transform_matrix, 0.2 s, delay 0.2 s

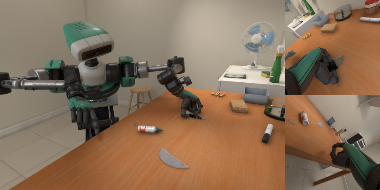R 643 -24 774, 43 -5 -90, 83 42 37, 0, tips 33 78 94, 28 110 122, 5 40 64, -10 37 59, -22 37 55. L 581 425 745, 22 5 -97, 27 -96 1, 22, tips 17 -20 106, 17 -72 107, 6 -44 72, -10 -40 64, -22 -39 58. Camera 1221 48 1077, -93 22 -30, 24 97 -3
right matrix: -0.363 0.828 0.427 0.643 0.905 0.423 -0.052 -0.024 -0.224 0.367 -0.903 0.774; gripper: 0.000; thumb: 0.033 0.078 0.094; index: 0.028 0.110 0.122; middle: 0.005 0.040 0.064; ring: -0.010 0.037 0.059; little: -0.022 0.037 0.055
left matrix: 0.938 0.269 0.219 0.581 0.265 -0.963 0.047 0.425 0.224 0.014 -0.975 0.745; gripper: 0.022; thumb: 0.017 -0.020 0.106; index: 0.017 -0.072 0.107; middle: 0.006 -0.044 0.072; ring: -0.010 -0.040 0.064; little: -0.022 -0.039 0.058

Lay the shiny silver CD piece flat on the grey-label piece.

right matrix: -0.364 0.828 0.426 0.644 0.904 0.424 -0.052 -0.024 -0.224 0.366 -0.903 0.774; index: 0.029 0.110 0.121; middle: 0.005 0.040 0.065; ring: -0.010 0.038 0.059
left matrix: 0.957 0.193 0.215 0.598 0.192 -0.981 0.028 0.414 0.216 0.015 -0.976 0.770; gripper: 0.007; thumb: 0.016 -0.023 0.106; index: 0.017 -0.069 0.107; middle: 0.006 -0.044 0.068; ring: -0.010 -0.040 0.060; little: -0.020 -0.040 0.055
